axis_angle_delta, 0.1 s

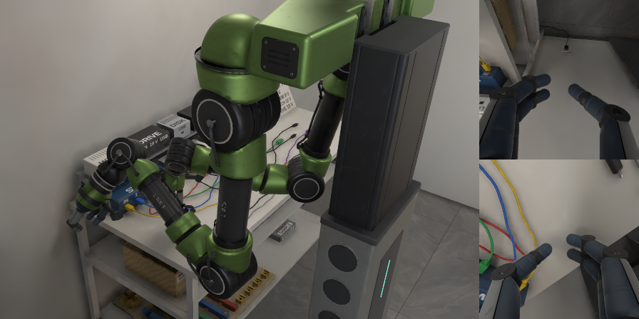R 475 -14 849, 2 9 -100, -78 62 4, 19, tips 0 -18 146, 12 18 146, -12 18 147. L 493 276 971, 43 -1 -90, 1 100 0, 24, tips 0 21 145, 12 -20 147, -12 -20 147. Base. Camera -384 870 1764, 49 -70 -51, -81 -59 3

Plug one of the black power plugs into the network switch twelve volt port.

right position: -7.2 -1.5 0.2; rotation: 0.00 -0.06 1.00 20.5; gripper: 1.9; thumb: 0.0 0.0 0.0; index: 0.0 0.1 0.0; middle: 0.0 0.0 0.0
left position: 0.0 0.0 0.0; gripper: 2.4; thumb: 0.0 0.0 0.0; index: 0.0 0.0 0.0; middle: 0.0 0.0 0.0
